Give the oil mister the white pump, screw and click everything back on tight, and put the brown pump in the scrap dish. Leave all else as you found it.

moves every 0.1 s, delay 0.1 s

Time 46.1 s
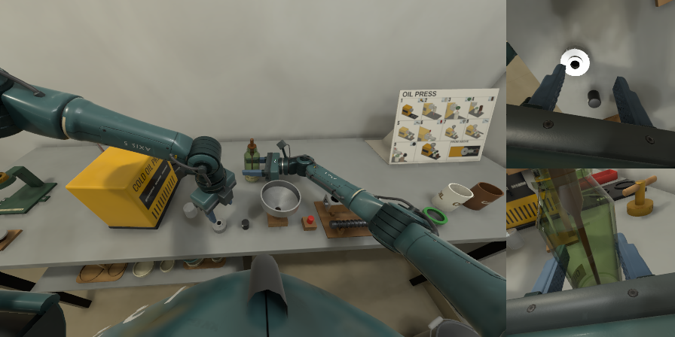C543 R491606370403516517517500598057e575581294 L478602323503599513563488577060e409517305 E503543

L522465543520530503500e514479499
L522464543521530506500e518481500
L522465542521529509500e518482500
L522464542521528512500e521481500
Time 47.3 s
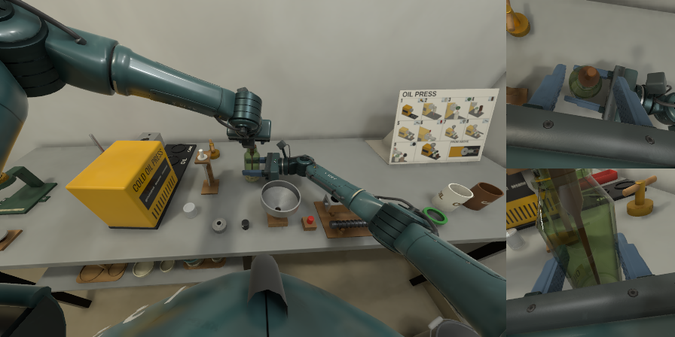C543 R491606370403516517517500598057e575581293 L498577368505575566600500491060e431507308 E503543

hold
hold
hold
hold
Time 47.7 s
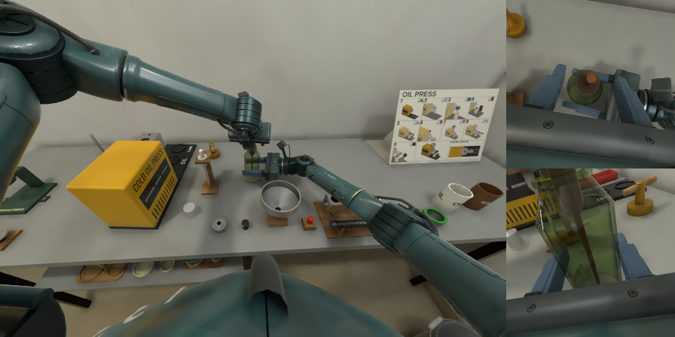C543 R491606370403516517517500598057e575581293 L498579370505574567600500492060e432508308 E503543

L500501501500500500460
L500501501500500500460
L500501501500500500460
L500501501500500500460
L500501501500500500461
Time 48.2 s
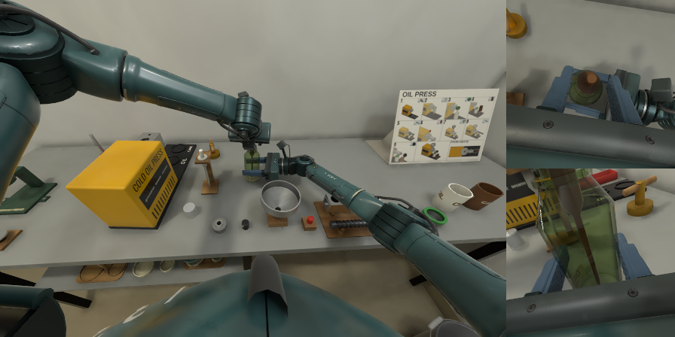C543 R491606370403516517517500598057e575581293 L498579370505574567600500492034e432508308 E503543

hold
hold
hold
L500499501
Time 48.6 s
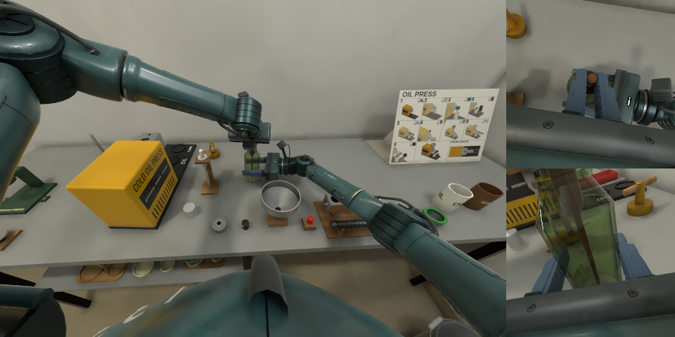C543 R491606370403516517517500598057e575581293 L498579370505574567600500492011e432508308 E503543

L500487501
L500472501
L499459501e495480489
L499453502e495478487
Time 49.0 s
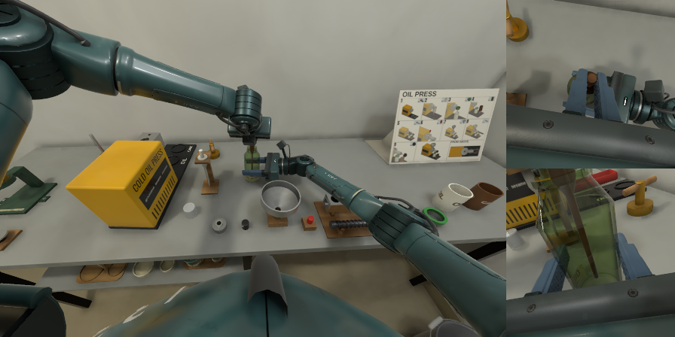C543 R491606370403516517517500598057e575581293 L498570370506574567600500492010e430503306 E503543

L500450502e496480488
L499451501e497482489
L498452501e497483489
L495456502500498498500e495486489
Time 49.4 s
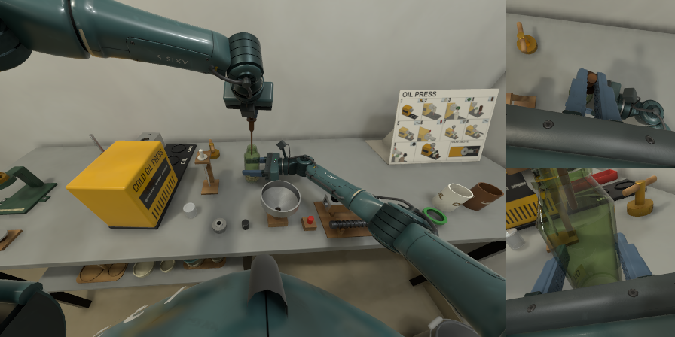C543 R491606370403516517517500598057e575581293 L498549369506574567600500491010e428495300 E503543

L484470502499494494500
L470485503499490491500
L457494504499485487500
L449499504499482484500
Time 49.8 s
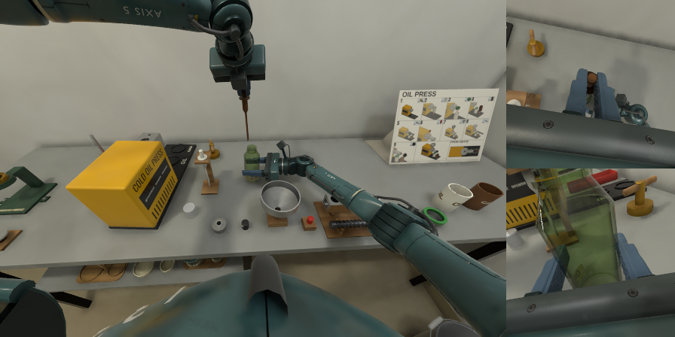C543 R491606370403516517517500599057e575581293 L489537370506574567599490502010e418493296 E503543

L445501504498481482500
L445501504498481482500e459510482
L445501504498480483500e462511480
L445501504498480483500e464514480
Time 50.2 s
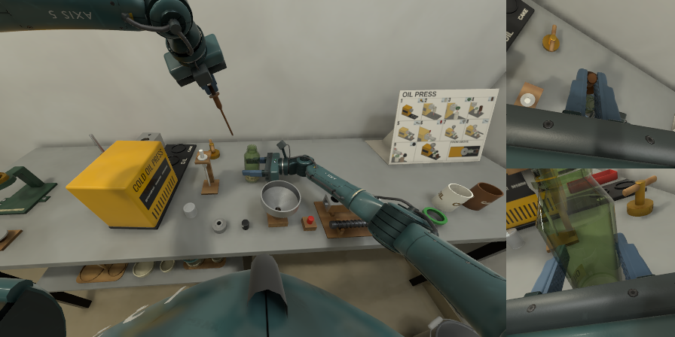C543 R491606370403516517517500599057e575581293 L465537371507574567589465530010e400498289 E503543

L445502504498481483500e466516480
L445501504498481482500e469517480
L445501504498480482500e472518480
L445500504498480483500e475518480
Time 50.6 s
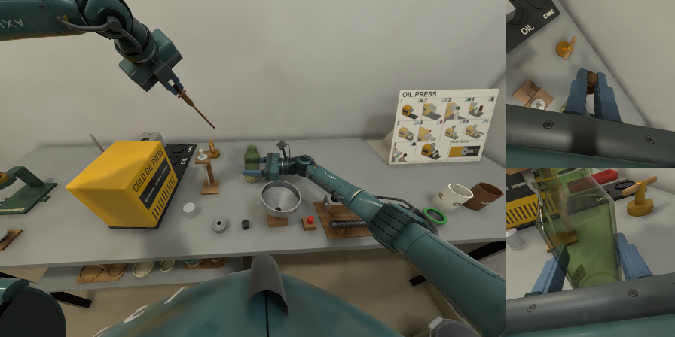C543 R491606370403516517517500598057e575581293 L442537372507574567564445554010e386506280 E503543

L445500504499481483500e478517481
L445500504499481483500e481516481
L445501504498480483500
L445502504498480482500
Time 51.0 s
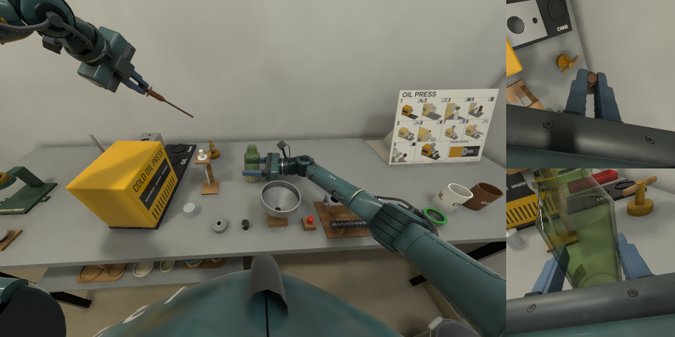C543 R491606370403516517517500598057e575581294 L418537373507573568529434569010e378513272 E503543

L446503504498481482500
L446504504498480482500
L447511504498479481500
L450520503498478480500
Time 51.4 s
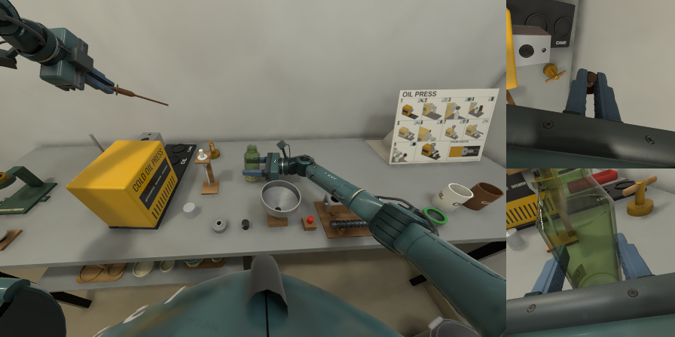C543 R491606370403516517517500598057e575581293 L394538375508574567489434574010e373519267 E503543

L456530503498477479500e494510493
L463538503497477479500e495511494
L471545503498478480500e495514495
L477551502498479481500
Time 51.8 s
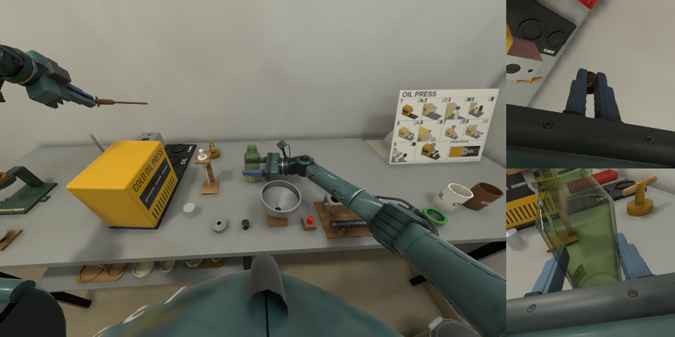C543 R491606370403516517517500598057e575581293 L376552375508573567446447565010e371525265 E503543

L481553502498480482500
L483553502498481482500
L484553501498481482500
L483553501498481483500
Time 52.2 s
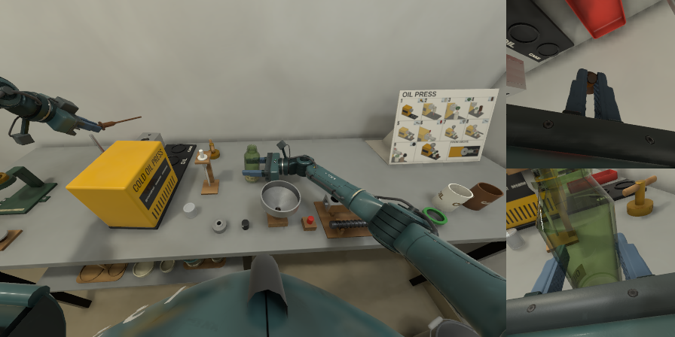C543 R491606370403516517517500598057e575581293 L368574376509573568417468545010e370531265 E503543

L484553502497482483500
L485551502497482483500
L487543501498485485500
L491532501499489489500
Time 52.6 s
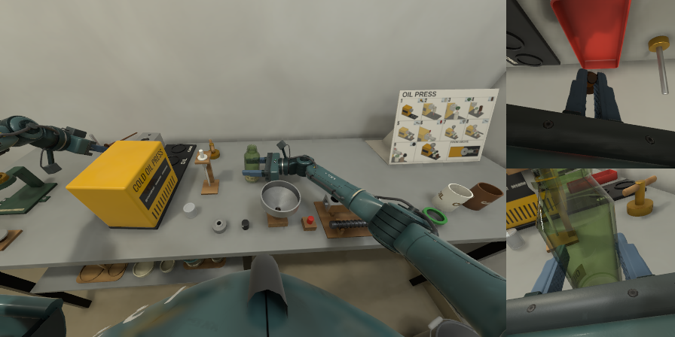C543 R491606370403516517517500598057e575581293 L361596376509573567402493521010e372537269 E503543

L495517501500494495500
L499506501500498499500
hold
hold
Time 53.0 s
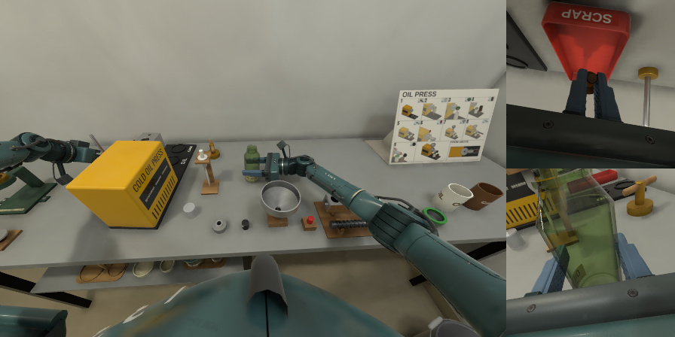C543 R491606370403516517517500598057e575581293 L359602376509573568401500513010e372538271 E503543

L502508505
L505517509
L506522511
L505522511
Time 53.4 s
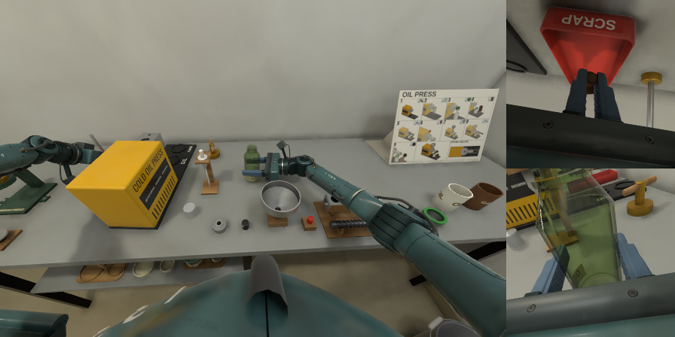C543 R491606370403516517517500598057e575581293 L360608379509573568401500513010e374541275 E503543

L504521508
L503520505
L501517503
L500514501
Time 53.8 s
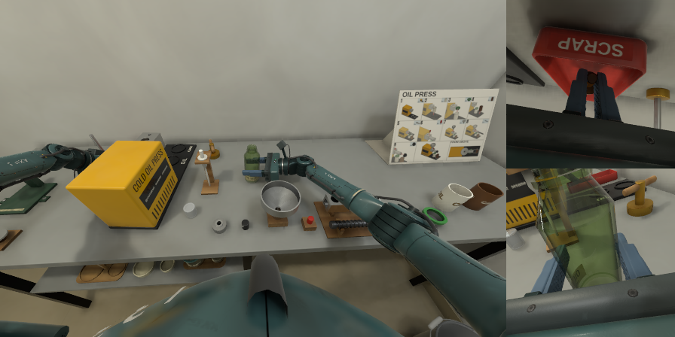C543 R491606370403516517517500598057e575581293 L362616381509573568401499513010e377546279 E503543

L499508500
hold
L500505500
L500505500498500500500
L500505500498500500519
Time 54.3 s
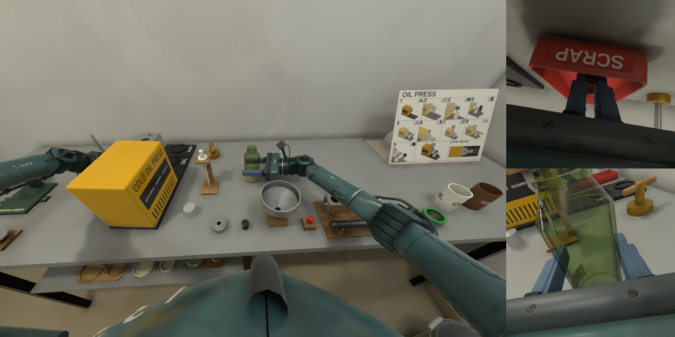C543 R491606370403516517517500598057e574581294 L361617382509572569401499513010e377547279 E503543

hold
hold
hold
L500499500
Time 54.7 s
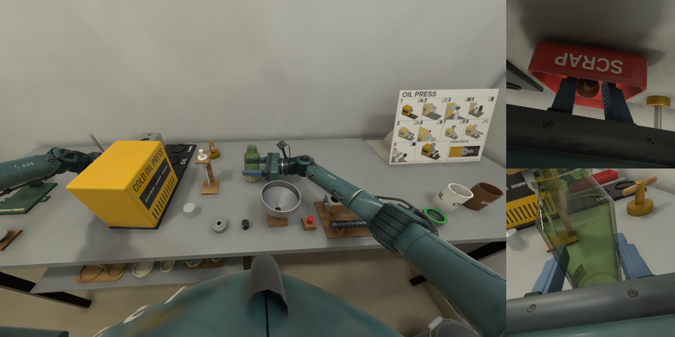C543 R491606370403516517517500598057e575581293 L361618381509573568401500513029e378547279 E503543

L499490495
L498478489500501500500
L498469486500502502500
Re499502499 L500464486500506505500e487477476
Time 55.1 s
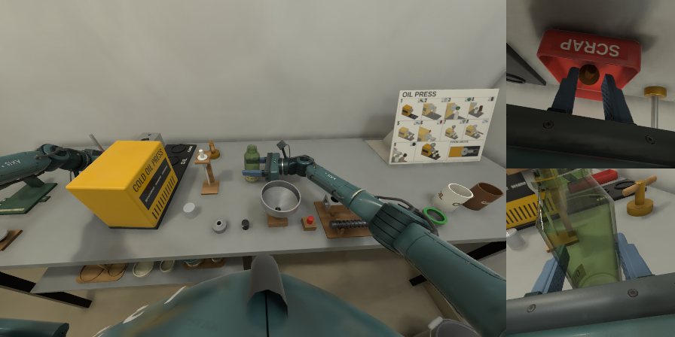C543 R491606370403516517517500598057e575581294 L361610377509573568401498515029e374541273 E503543

L506458489501514512500e490479477
L512453492502523518500
L514450495502527522500
L515449496503528524500
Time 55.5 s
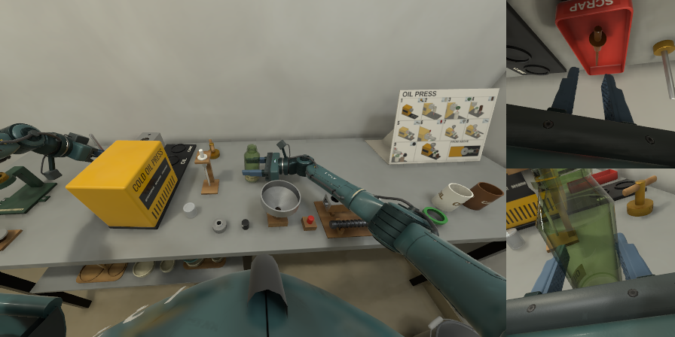C543 R491606370403516517517500598057e575581294 L365589373511574567413475542029e370534264 E503543

L517450497503529524500
L518452496503530524500
L521457495503530523500
L525464493504529523500
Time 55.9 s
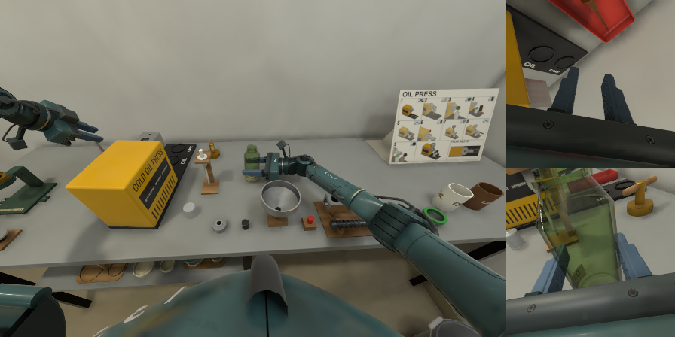C543 R491606370403516517517500599057e575581294 L373568370513574565453447570029e369531260 E503543

L531472492504529523500
L536478490504529523500
L541485489504529523500
L545491488504530523500e500495498
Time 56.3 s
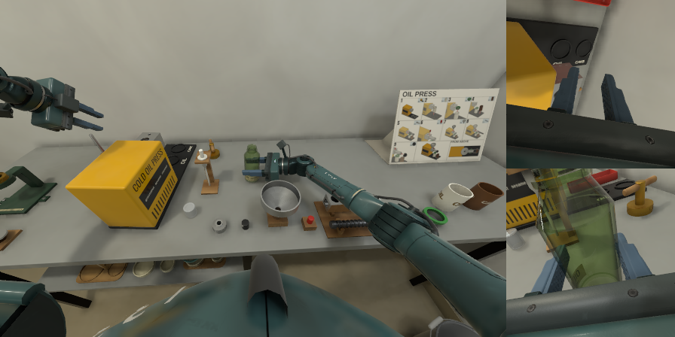C543 R491606370403516517517500599057e575581294 L389558366515575564507434575029e368530258 E503543

L549496486504530522500e500496499
L552499485505529522500e501495501
L552502485505529522500
L552501486505530522500
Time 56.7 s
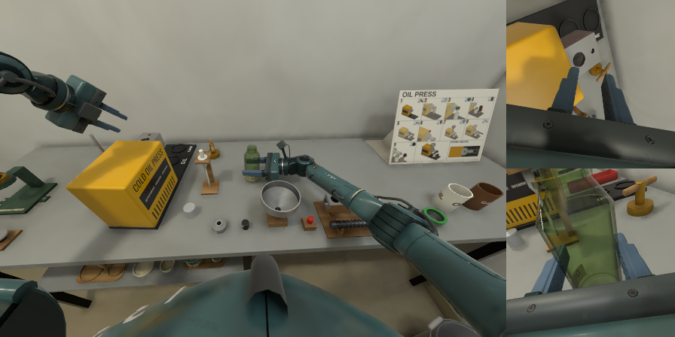C543 R491606370403516517517500599057e575581294 L410557359517576563559441555029e368528259 E503543

L552503485505530522500
L552504485505530522500
L551507486505530522500
L550510486505530521500e511484519
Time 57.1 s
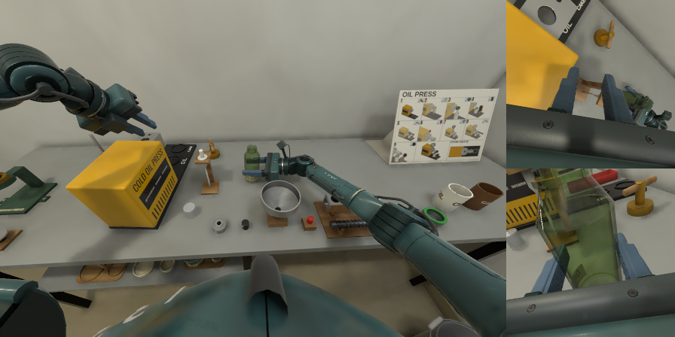C543 R491606370403516517517500599057e575581294 L433558352519577561592465516029e371524265 E503543

L548515486506530521500
L545518487506529520500
L538518489505525517500
L527515493503518513500
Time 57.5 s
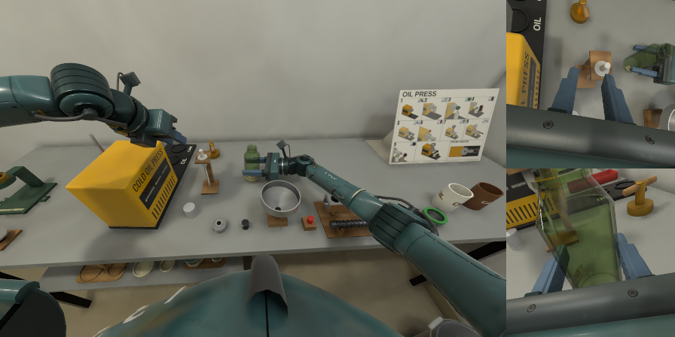C543 R491606370403516517517500599057e575581293 L452565346521577560596494474029e377518274 E503543

L514510497502510507500
hold
L500501501
hold
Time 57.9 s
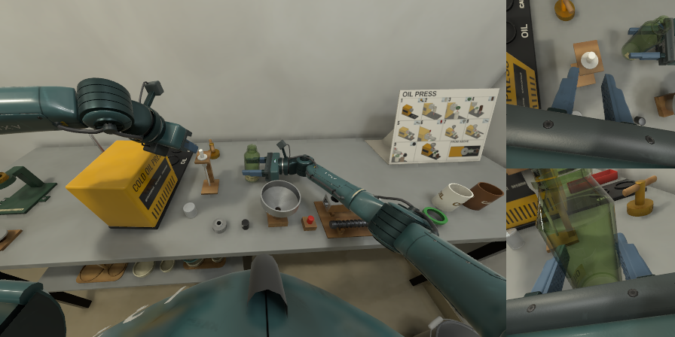C543 R491606370403516517517500598057e575581293 L456567345521578560594501465029e379517277 E503543

L501501502499500499510
L503508509
L505515517e509498513
L506520520
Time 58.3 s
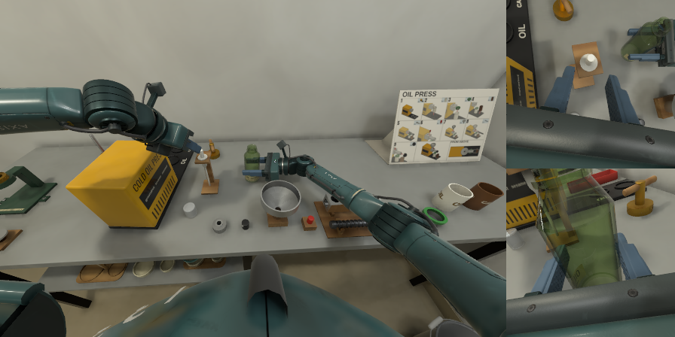C543 R491606370403516517517500598057e575581293 L457570348522578559594500465039e381517280 E503543

L506520518
L505520515
L505517514
L503510509
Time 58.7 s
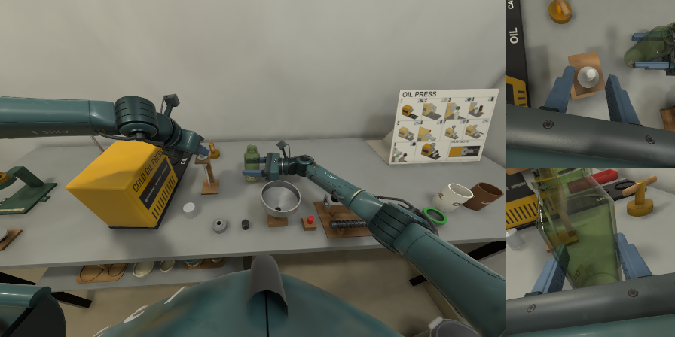C543 R491606370403516517517500598057e575581293 L459578355522578559594500466039e385519286 E503543

hold
hold
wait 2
L500501501500500500460
hold
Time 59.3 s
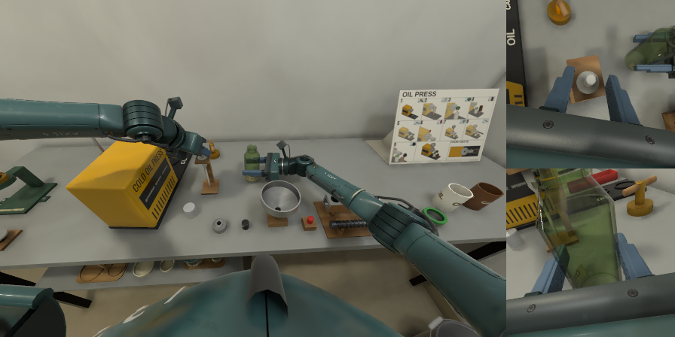C543 R491606370403516517517500598057e575581293 L459579356522578559594500466039e385519286 E503543

hold
hold
hold
hold
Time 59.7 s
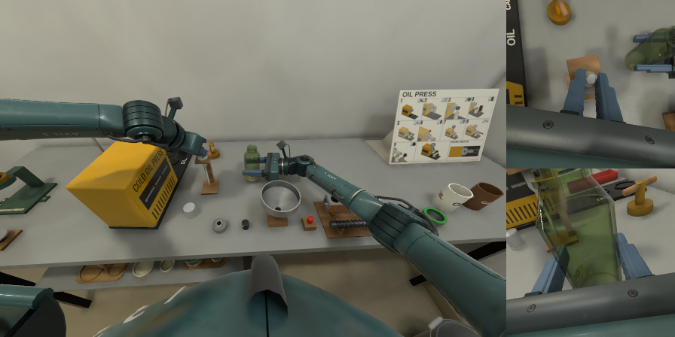C543 R491606370403516517517500598057e575581293 L459579356522578559594500466011e385519286 E503543

hold
hold
L500493501
L500479501
L500465501e500484493
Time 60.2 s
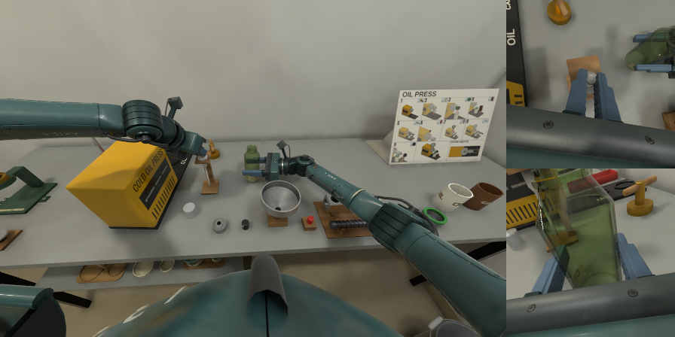C543 R491606370403516517517500598057e575581293 L459577356522578559594500466010e385518285 E503543

L499457501e501481492
L500452501e502482492
L500451501e503483493
L500452502
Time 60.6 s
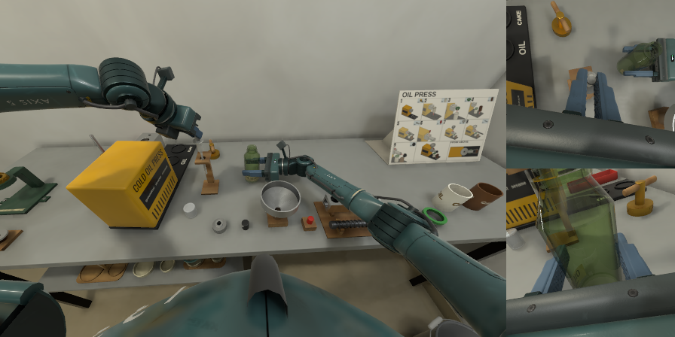C543 R491606370403516517517500598057e575581293 L459557355522578559594500465010e385510282 E503543

L500453502
L503462502500499500500
L509476504500498500500
L519489509500496500500
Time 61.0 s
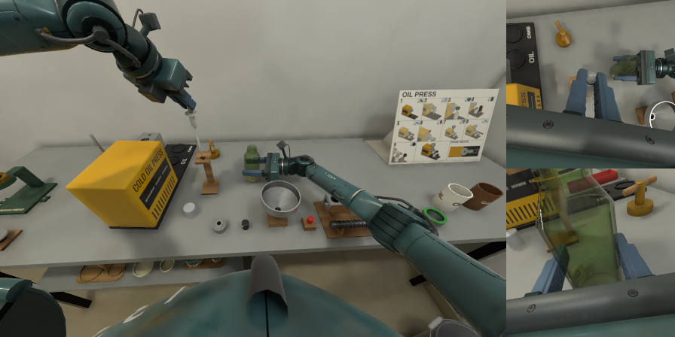C543 R491606370403516517517500598057e575581294 L460539356521578559594500466010e388504282 E503543

L532496514500494500500e531481519
L542500517500492500500
L548501518500491500500
L550503518500490500500
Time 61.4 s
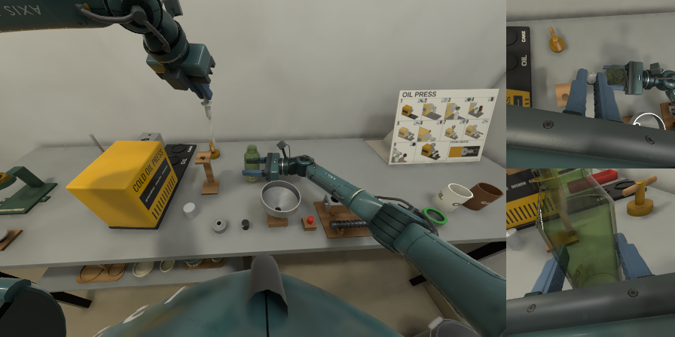C543 R491606370403516517517500598057e575581293 L475537361515578561597500476010e405497292 E503543

L550504518501490500500
L544504516501492500500
L533505513500494500500e540497511
L520504509500496499500
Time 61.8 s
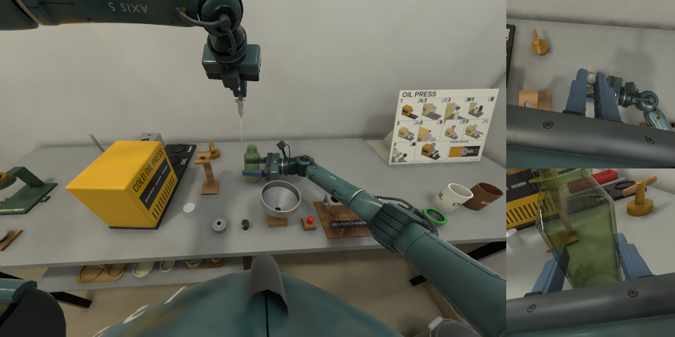C543 R491606370403516517517500598057e574581293 L494538368507578562599500489010e427494300 E503543

L509502505
hold
hold
L499510501
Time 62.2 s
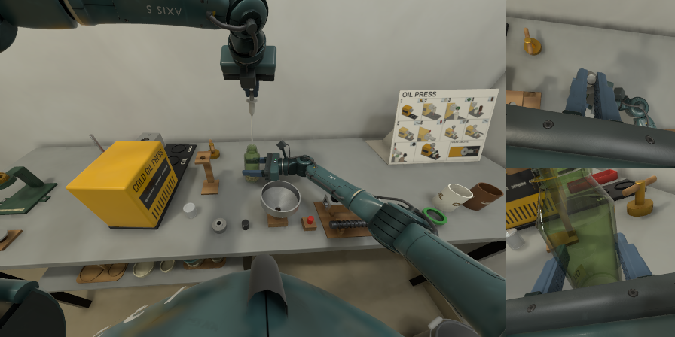C543 R491606370403516517517500598057e575581293 L498539370506578563600500491010e429494300 E503543

L499520501
L499529501
L499533501
L499537501
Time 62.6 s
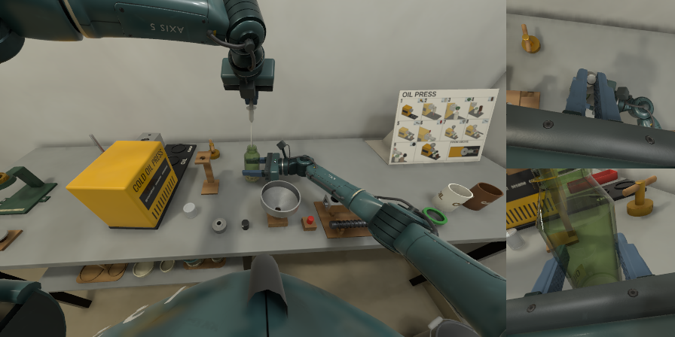C543 R491606370403516517517500598057e575581293 L498548370506578563600500491010e429498302 E503543

L500539501
L500538501e503510506
L500534501e504510506
L500528500
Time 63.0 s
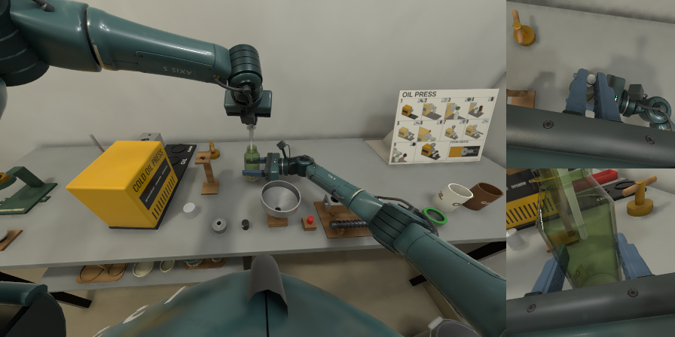C543 R491606370403516517517500598057e575581293 L498564370506578563600500491010e429503305 E503543

L500524501
L500523501
L500522501
L500518501
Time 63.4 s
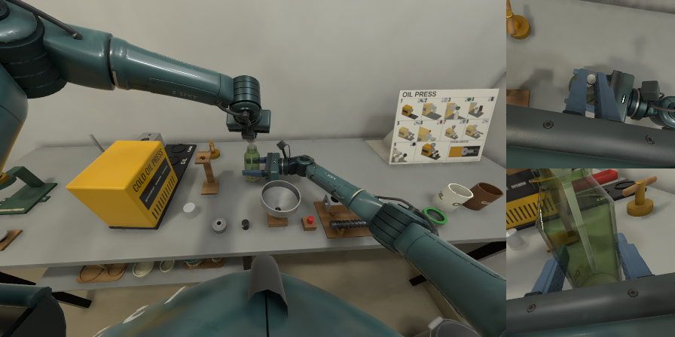C543 R491606370403516517517500598057e575581293 L498574370506578563600500491010e430507308 E503543

L500513501
L500507500
hold
L500504501
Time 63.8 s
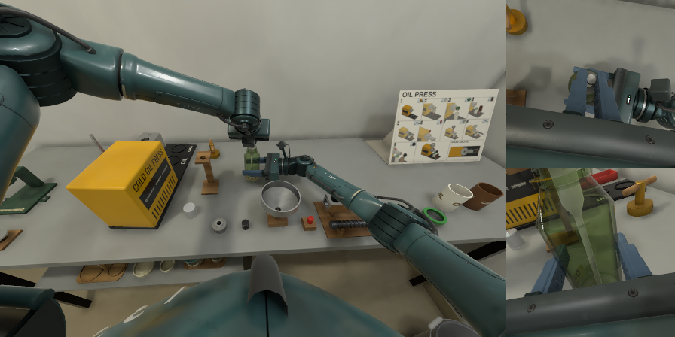C543 R491606370403516517517500598057e575581294 L498578370506577563600500491010e431509308 E503543

hold
L500504501500500500519
hold
hold
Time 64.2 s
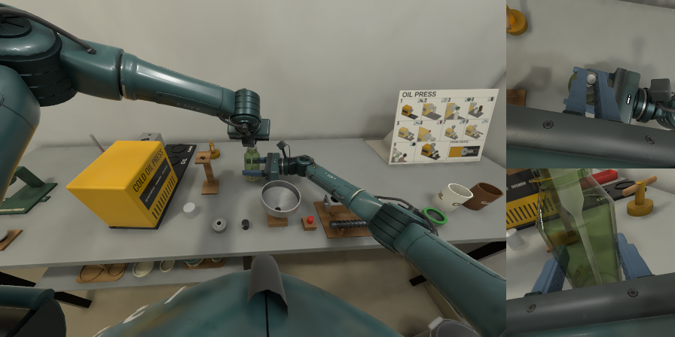C543 R491606370403516517517500598057e575581294 L498578370506577563600500491017e431509309 E503543

hold
L500498500
L500489498
L499479494499500500500
